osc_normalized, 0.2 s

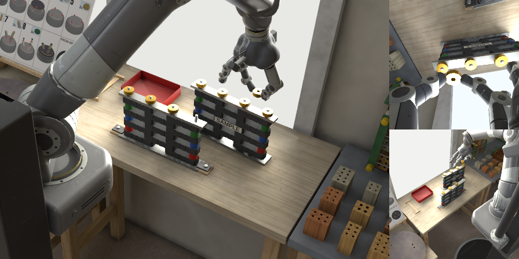R 624 -182 1078, 18 -5 -98, 21 98 -1, 24, tips 0 -26 175, 30 100 174, 0 21 177, -30 100 173. Base. Camera -554 -716 1975, 66 40 -63, 56 -83 6

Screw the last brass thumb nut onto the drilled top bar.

[-0.262, 0.216, 0.056, -0.003, -0.001, -0.088, 0.88, 0.000, 0.000, 0.000, 0.000, 0.000, 0.000, 0.000, 0.000, 0.000, 0.000, 0.000, 0.000, 0.000, 0.000, 0.000]
